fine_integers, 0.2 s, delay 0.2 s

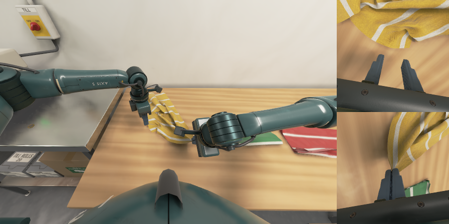R 363 -102 897, 44 9 -89, 88 12 45, 1. L 484 110 888, 2 0 -100, -92 -39 -2, 35. Base. Head 0 43. Camera 112 0 1282, 73 0 -68, 0 -100 0
36302,-10151,89677,18343,21210,5309,142,48414,10995,88754,-26105,17288,-177,3528,0,0,0,14,7519

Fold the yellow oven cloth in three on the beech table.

36302,-10158,89673,18360,21204,5314,85,47468,7519,87505,-26728,16450,-72,3528,0,-11,-1,19,7519
